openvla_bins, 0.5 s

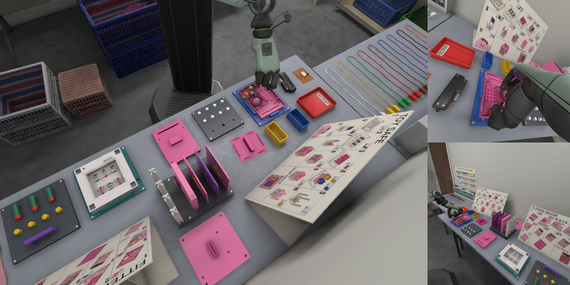R 193 -233 908, -1 44 90, 18 88 -43, 27, tips 22 24 129, 22 89 130, 8 52 89, -13 48 79. Base. Camera 770, 1 -45 -89

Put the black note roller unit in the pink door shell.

144 124 131 129 96 64 61 128 128 128 128 128 128 128 128 128 128 128 128 128 128 128
